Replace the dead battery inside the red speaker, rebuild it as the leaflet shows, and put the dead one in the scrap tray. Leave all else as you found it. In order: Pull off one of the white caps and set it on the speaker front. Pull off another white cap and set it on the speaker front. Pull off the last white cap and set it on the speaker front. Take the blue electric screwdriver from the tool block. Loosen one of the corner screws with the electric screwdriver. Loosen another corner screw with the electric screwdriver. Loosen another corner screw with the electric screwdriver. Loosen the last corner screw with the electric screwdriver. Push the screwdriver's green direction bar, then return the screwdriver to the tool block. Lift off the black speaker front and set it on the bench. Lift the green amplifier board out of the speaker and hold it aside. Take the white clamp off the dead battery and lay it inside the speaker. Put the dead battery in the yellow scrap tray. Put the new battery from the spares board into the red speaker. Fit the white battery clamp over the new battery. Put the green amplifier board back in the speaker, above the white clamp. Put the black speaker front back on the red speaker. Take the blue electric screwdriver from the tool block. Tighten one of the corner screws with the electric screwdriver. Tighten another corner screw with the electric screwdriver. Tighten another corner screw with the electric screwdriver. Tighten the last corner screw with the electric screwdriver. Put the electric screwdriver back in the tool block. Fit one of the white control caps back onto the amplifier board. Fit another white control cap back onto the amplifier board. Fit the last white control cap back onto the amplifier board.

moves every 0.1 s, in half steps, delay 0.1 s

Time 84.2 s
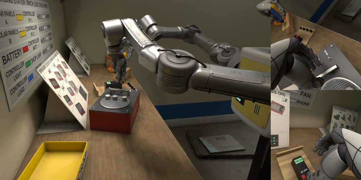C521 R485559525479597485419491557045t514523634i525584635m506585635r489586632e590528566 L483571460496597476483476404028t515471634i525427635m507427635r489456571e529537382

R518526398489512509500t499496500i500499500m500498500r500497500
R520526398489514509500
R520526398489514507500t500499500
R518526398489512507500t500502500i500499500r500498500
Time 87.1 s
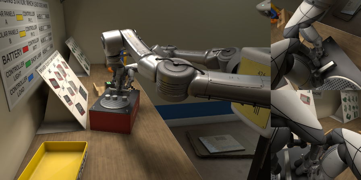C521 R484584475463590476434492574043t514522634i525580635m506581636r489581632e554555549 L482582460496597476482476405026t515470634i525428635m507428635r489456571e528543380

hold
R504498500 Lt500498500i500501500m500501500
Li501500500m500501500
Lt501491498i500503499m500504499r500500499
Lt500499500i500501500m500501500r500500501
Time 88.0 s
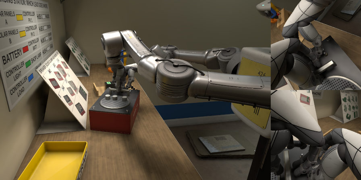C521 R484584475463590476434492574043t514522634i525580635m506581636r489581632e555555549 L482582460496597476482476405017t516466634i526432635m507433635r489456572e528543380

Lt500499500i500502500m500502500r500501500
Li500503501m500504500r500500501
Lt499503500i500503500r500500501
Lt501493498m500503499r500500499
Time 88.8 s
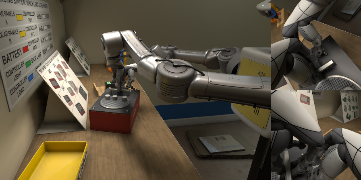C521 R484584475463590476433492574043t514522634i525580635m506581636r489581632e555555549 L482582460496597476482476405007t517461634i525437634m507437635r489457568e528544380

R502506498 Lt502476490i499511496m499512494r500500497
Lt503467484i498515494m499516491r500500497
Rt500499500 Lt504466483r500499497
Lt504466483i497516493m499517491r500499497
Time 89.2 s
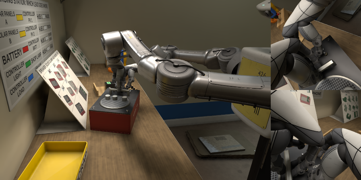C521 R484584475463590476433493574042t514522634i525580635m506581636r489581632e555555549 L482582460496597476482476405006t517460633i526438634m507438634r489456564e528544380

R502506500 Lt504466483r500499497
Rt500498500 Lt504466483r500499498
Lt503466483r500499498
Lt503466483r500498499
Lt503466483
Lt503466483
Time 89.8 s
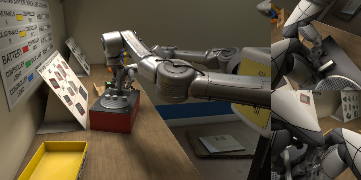C521 R484584475463589475434493574042t514522634i525580635m506581636r489581632e555556549 L482582460496597476482476405006t517460633i526438634m505438635r489453560e528544380

Rt500498501 Lt503466483
L502494498t503466483
R502502498t500497501 L502490498t503466483
R502500498 L502488498t503466483
R502498498502500498500 L502486498500498498500t503466483
R502496498502500496500 L502484498500498496500t502466483i496517493
R502494498500500494500 L502484498500500494500t502466483
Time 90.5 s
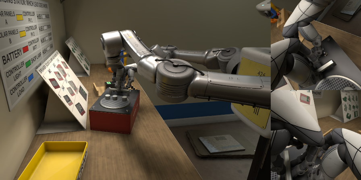C521 R484584475464590476433494574043t514522634i525580635m507581636r489581632e554555548 L482581460498597476482476405007t517460634i526437635m505437635r489453560e529543381

R502496498500500494500 L502484500500500494500t502466484
R502498498500500494500 L502486500498500494500t502466484
R502500498t500497500 L500486498498500496500t502466484
R502500498500500496500m500499500 L502486498t502466483
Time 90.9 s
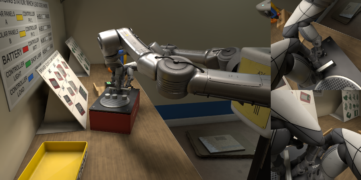C521 R484583476468591475433497574043t514521634i525580635m507581636r489581632e554553548 L482580460502597475481476405007t517460634i525437635m504437635r489453560e530541385

Lt502466483
R504500496 L504488498t501467483
Lt501467483i497518492
R504500498t500498500 Lt501467483
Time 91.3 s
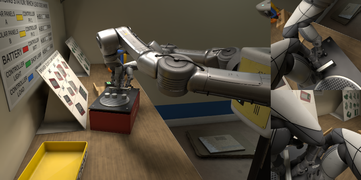C521 R484582475469592475433497575044t514521634i525580635m507580635r489581632e553553548 L482580460502597475481476405007t517460634i525437635m504437635r489453560e530540385

R504500498m499500500 L504490498t501467483
L504488498t501467483
R504500496500500502500 Lt500467483
R506498498501500508500t500499500m499500500 L506486498500498506500t500467483
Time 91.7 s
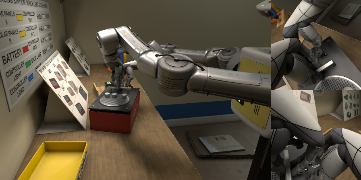C521 R484582476468592475433497575044t514520634i525580635m506580635r489581632e554553548 L482579460502597475481476405007t517460634i524437635m504437635r489453560e530540385

R508496497503500512500 L508484497503498514500t500467483
R508494495503500514500 L510482497503500516500t500467483
R508494495503500514500 L510476497503500514500t500467484
R506498498501500510500 L508478497501500510500t499467484
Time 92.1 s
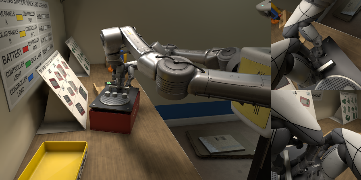C521 R484580475459588477434489574043t514521634i525580635m506581635r489581632e554554549 L482577460493597477483476404007t517460633i524437635m504437635r489453560e528541379

R506500498500500506500m500499500 L506484500500500506500t499467484
L504488498t499467484
R504500498 L502488498500498502500t499467484
R502500498 L502486498t499467484
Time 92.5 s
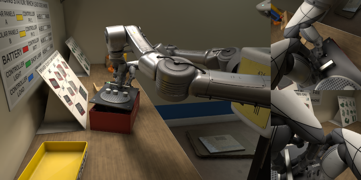C521 R484579475457587477434487574043t514522634i525580635m506580635r489581632e555555549 L483576460490597477484476404007t517460634i524437635m504437635r489453560e528541377

R502500498m501500500 L502486498500500500500t498467484
R502498498500500496500m501500500 L502484498500500496500t498467484
R502496498499500492500 L500482498499500492500t498467484
R500494500499500490500 L500482500499500492500t498467484
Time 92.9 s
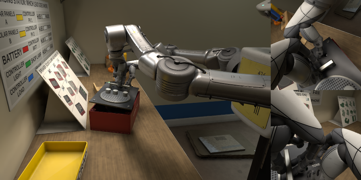C521 R484578475458588476434489574042t514522634i525580635m507581635r489581632e554554548 L482575460492597477483476404007t517460634i524437635m504437635r489453560e528540379

R502494500499500490500t499497501e496486496 L500482500497500492500t498467484
Lt497467484
R504500498m499499501 Lt497467484
Lt497467484m501518491
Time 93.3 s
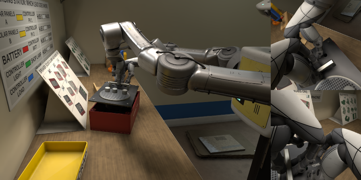C521 R484577475463590476434493575043t514522634i525580635m507580635r489581632e554551548 L482574460497597476482476405006t517460634i524437635m504437635r489453560e529538382

Rt499497500 Lt497467484
R502498498 L504486498500498500500t497467484
R502476498502500496500 L502466498502498496500t496467484
R502454494503498490500m500501500 L502444494503498492500t496467484
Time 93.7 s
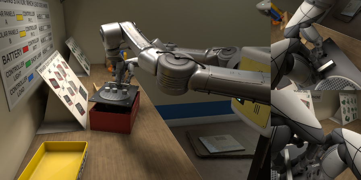C521 R484576475463590476434493575043t514521634i525580635m506579636r489581632e553550548 L482573460497597476482476404007t517460634i524437635m505437635r489453560e529537383

R502446478505492490500 L506436475503492490500t496467484
R502452456505484490500 L510442453503484492500t496467484
R505470433504476494500 L515462431502476496500t496468484e485498417
R506492419502472498500m499501500e469498468 L521480416502472498500t495467484e483510393
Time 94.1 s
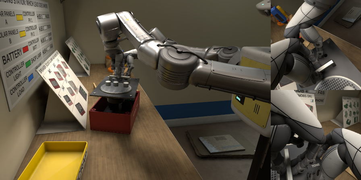C521 R484566469472593476428496569043t514521634i525580635m507580635r489581632e547544542 L483563454505598479489480403006t517460633i524437635m505437635r489453560e528534373

R507502413500470500500 L523492410500470498500t495468484
R509502411500468500500 L525490410500468498500t495468484
R509502409500468500500 L525490410500468498500t495468484
R509502407500468500500t500499500 L525492410500468498500t495467484
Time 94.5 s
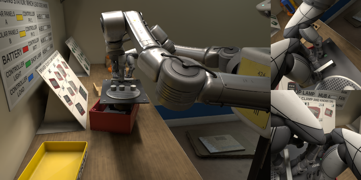C521 R485565451478593471414496551044t514520634i525580635m506580635r489581632e540545534 L488562435510598481511480403006t517460633i524437635m505437635r489453560e527539348

R508504405500468500500m500502501 L523492408500468498500t494467484
R508504405500468500500e466508451 L523492408500468498500t494467484
R510502403500468500500e466504449 L525492408498468498500t494468484
R512502403498468500500t500499500e469510444 L527492406498468498500t494468484
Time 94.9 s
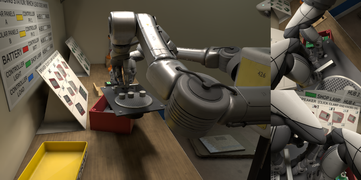C521 R486565431486593467405496530044t514521634i525580635m506580635r489581632e533546522 L493562416514598484533481408006t517460634i524437635m505438635r489453560e532541327

R512504401498468500500m500501501e469514440 L525490406500470498500t494468484
R510504399500468500500e469510434 L525492406500470500500t494468484
R512504397500468500500e471506432 L525494406498468500500t493468484
R512506397498468500500t500500501e477510434 L525496406498468498500t493468484e552498420
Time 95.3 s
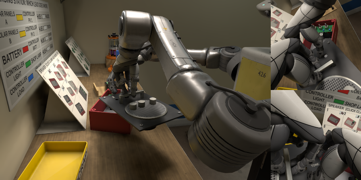C521 R489565409494593465400496507044t514520634i525580635m506580635r489581632e526546509 L498562396517598488553481417006t517460633i524437635m505438635r489453560e541542307

R510518405498468500500e481520437 L523508414500468498500t493468484e554500425
R509536417498472502500e486528449 L520524426500472498500t493468484
R509560441498482502500m500501500e491544461 L516548449498482498500t493468484
R509576467 L510566471t492468484
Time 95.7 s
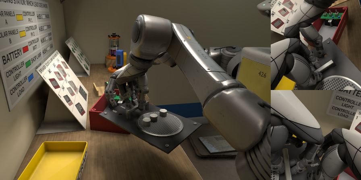C521 R491570390501593464401496486044t514521635i525580635m506581636r489581632e523551497 L502567379520598493569481431006t517460634i524437635m505438635r489453560e552545293

R507586489t500499500 L505574492t492467483
R506584498t500499499m500499500 L504572500t492467483
R506574502 L504560504t492467483
R504558502 L502544502t492467483
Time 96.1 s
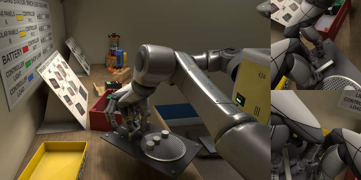C521 R491589387502593464401495484044t514521634i525580635m507582635r489581632e524563497 L503586376520598492570480432007t517460633i524437635m505438635r489453560e555555290

R504544502m500498500 L502530502t492467483
R504532502e506520504 L502520504t492467484
R504518502e504510504 L502506504t492467484
R504508502e502504502 Lt492467484
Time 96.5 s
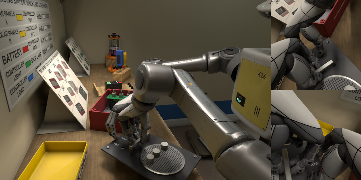C521 R491595387501593464401495484044t514521634i525580635m507582636r489581632e525567497 L503592376520598492570480432007t517461633i524437635m505439635r489453560e556558289

Rm500497500 Lt492467484m501516491
R502502502t500500501 L500492502t492467484
Lt492467484m499515492
R502500504500502498500 L500488504500502500500t492467484m497512494
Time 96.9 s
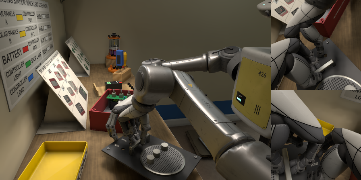C521 R491595387502593464401496484044t514521634i525580635m507580636r489581632e525567497 L503593376520598492570480432006t517461633i524437635m508438635r489453560e556558289

R502496506502504500500m500498499 L500486506502504500500t492467484m498514493
R503494508502504500500 L498484506504506500500t492467483m500516491
R502496506502504500500 L498486504t492467484
R502502506502504500500 L500490504t492467484m498514493
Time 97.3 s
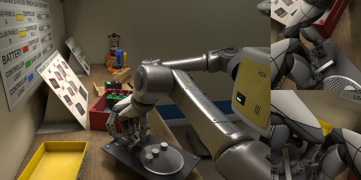C521 R491594388501594465401496487043t514520635i525580635m507578634r489581632e525565497 L503591377520598493568481429006t517461633i524437635m510438635r489453560e556558290

R502506504 L502496504500502498500t492467484m496512494
R502508502m499501501 L502498502t492467484
R502510502t500501499 L500498502500500500500t492467484m498515493
Rm499502501 Lt492467484m499516492
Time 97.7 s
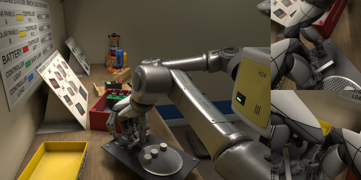C521 R491595388501594465401496488043t514521635i525580635m506579635r489581632e525566497 L503592377520598493567481429007t517460633i524437635m507438635r489453560e556559290

Lt492467484
Rt500501500m500502501 Lt492467484m498515492
Lt492467484
R502502502t500500501i500501500m501504501 L504500502t494475489i499513494m499511494
R502500502 Lt497491497i500505498m500504498
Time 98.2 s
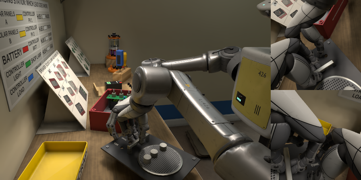C521 R491595388501594465401496488042t514521634i525580635m506579635r489581632e525566497 L503593377520598493568481429007t517460633i524437635m507438635r489453560e556559290

R502496502t500499500i500501500m500504500r500501500 Lt500501500i499500500m501500500
R500490504t500497500i500502500m500504500r500503500 Li499500500m500499500
R496486506t499497500m500502500 Li499499500
R493478515m500500499 Lt500499500i500499500m500499500
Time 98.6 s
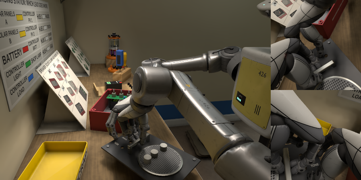C521 R491594388501594465401496488048t513519634i525582636m507585636r489583632e525565497 L503593377520598493568481429010t516463634i524436635m508437635r489453560e556559290

R492470523m500499500 Lt500501500i500497500m500498500
R492460531m500499500 Lt500502499i500497500m500497500
R497454536 Li500498500m500498500
R500446526 Lt499505500i500496500m500495500r500501503
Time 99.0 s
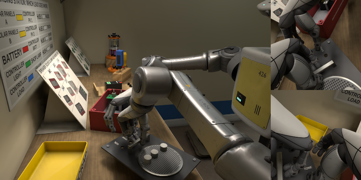C521 R489587394501594465401496488049t513518634i525583636m507584635r489584632e525561502 L503593377520598493568481429015t516465633i524433635m508434635r489453560e556559290

R501442516t500499500i500501500m500501500r500501500e499460512 Lt499504501i501497500r500502506
R504436526502500500500i500502500e502454520 Lt499505501i501495500m499495500r500503507
R506438546504500500500i500501500e507452532 Lr500502506
R506452572506502500500t500497500i500503500m500503500r500503500 Lr500501504
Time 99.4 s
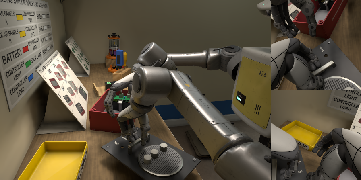C521 R490576399500594466401496488051t513517634i525584635m507584635r489585632e526551507 L503593377520598493568481429025t515470634i525428635m507429635r489456567e556559290

R505470592508504499500t500499500i500501500m500501500r500501500 L502492502t500501500r500500503
R506480600510504499500t499496500i500504500m500504500r500504500 L502472502t500501500
R508486600510502499500t500499500i500501500m500501500r500501500 L502446504
R508488600510502499500t499496500i500504500m500504500r500504500 L501420508
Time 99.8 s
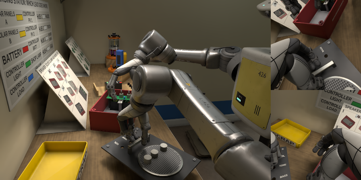C521 R491569421500596472401497490058t513514635i525588636m507588635r489588632e533546523 L503587377520598493568481429028t515471634i525427635m507428635r489456571e555556290

R506486602510502497500t500499500i500501500m500501500r500501500e548476572 L497410518500502500500
R506486602510502497500t499496500i500504500m500504500r500504500e552474570 L492432551502512502500
R508486600508504499500t500498500i500502500m500502500r500502500e555476566 L485466583504520506500
R506488600508504499500t499495499i500505500m500505500r500504500 L480490602504524506500t500498500m500501500
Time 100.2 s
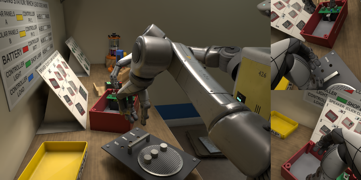C521 R492567443500598478400498492064t512511635i525591636m507591635r489592632e544541539 L501574387518598493562484424028t515471634i525427635m507428635r489456571e547549298

R506486600510502499500t500498499i500502500m500502500r500502500 L480496606504524506500t500494499i500501500m500503499r500500499
R506486600510502499500t499495500i500505500m500504500r500505500 L482498606505524508500t500501500m500499500r500500501
R508484598510504499500t500498500i500501500m500501500r500502500 L482498604505522508500t500502500i500500501m500499500
R508486598510504499500t499496500i500504500m500504500r500504500 L482498602507522507500i500500501r500500501
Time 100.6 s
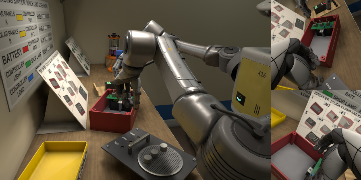C521 R492565462500599484400499494072t511507634i525595636m507595635r489596632e559537552 L496573407514599493550487414025t515469634i525428635m507428635r489457571e536550316

R508484598510502499500t500498500i500502500m500502500r500502500 L482498602507524507500
R508486598510502499500t499495500i500505500m500505500r500505500 L482500602507524507500
R508484598508504499500t500498500i500502500m500502500r500502500 L482498602507522507500
R508486596508504499500t499496500i500504500m500504500r500504499 L480498602507522507500
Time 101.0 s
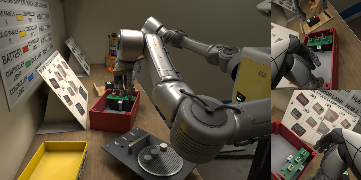C521 R494562484500600490400499496081t511502634i525599636m507599635r489600632e575531560 L492573430509600495535492407027t515471634i525428636m507428635r489456572e529550336

R508484596510504499500t500498500i500502500e564470521 L480500602507522507500
R508486596510504499500t499495500i500505500m500506500r500505500 L482498602507524507500
R507484592508504501500t500498500i500502500m500503500r500502500 L482498600505524508500i500501500e494488603
R507486582508502499500t499496500i500505500m500505500r500504500 L482502598507522507500t500497500i500503499m500501500r500500499e498484602
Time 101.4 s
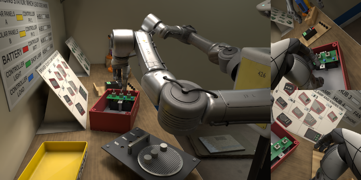C521 R495559505500600496400500499090t510498634i525604636m507604636r489605631e590525565 L487573452504600497518496402027t515471634i525428636m507428635r489456572e526548358

R505488564506502500500t499494500i500507500m500506500r500507500 L483510590507522507500t500500501i500501500
R503492534t499493499m500508500r500508500 L488526557504514506500
Ri500504499 L494538525t500501500
R502496496502500500500 L498526502
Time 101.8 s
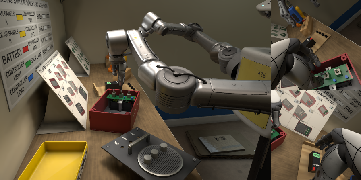C521 R495558517500600499400500500104t509491633i525611635m507612636r488613631e595523566 L483578469501600499505499400026t515471634i525429636m507429635r489456571e527549371

L502508498
hold
hold
L502498498
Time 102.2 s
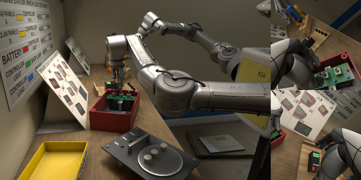C521 R495558517500600500400500500104t509490633i525613635m507613636r488613631e595523566 L483580469500600500506500400025t515470634i525429636m507429635r489456571e527550371

hold
hold
L502498496
hold
